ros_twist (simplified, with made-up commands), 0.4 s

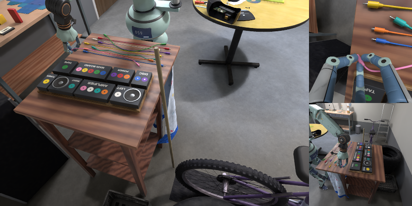R 509 -229 919, -11 -25 -96, 38 88 -27, 9, tips 0 -15 145, 10 5 145, -11 5 146. Base. Camera 1195 456 1478, -60 -21 -77, -27 96 -5

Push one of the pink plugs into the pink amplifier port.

twist: {linear: {x: 0.000, y: 0.000, z: 0.000}, angular: {x: 0.00, y: 0.00, z: 0.00}}
gripper: {position: 0.000}
thumb: {thumb_x: 0.000, thumb_y: 0.000, thumb_z: 0.000}
index: {index_x: -0.001, index_y: 0.003, index_z: 0.001}
middle: {middle_x: 0.003, middle_y: 0.003, middle_z: -0.001}
cmd_vel: {linear: {x: 0.000, y: 0.000}, angular: {z: 0.000}}
